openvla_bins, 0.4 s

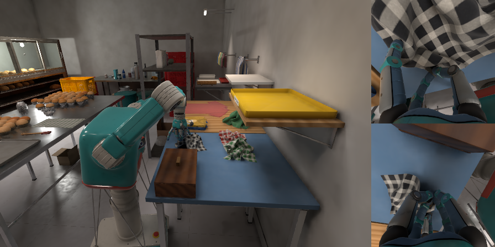R -30 88 1073, 1 93 37, -82 -20 53, 0, tips 0 -6 122, 4 0 124, 0 5 121, -8 0 122. L -41 89 1228, 1 93 38, 34 35 -87, 0, tips 0 7 120, 76 0 122, 0 -5 119, -75 0 122. Base. Camera 567, -2 -93 -38

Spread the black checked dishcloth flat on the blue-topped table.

130 118 123 128 139 133 0 128 128 128 128 128 128 128 128 128 128 128 128 135 103 125 128 141 135 0 128 128 128 128 128 128 128 128 128 128 128 128 128 128 128
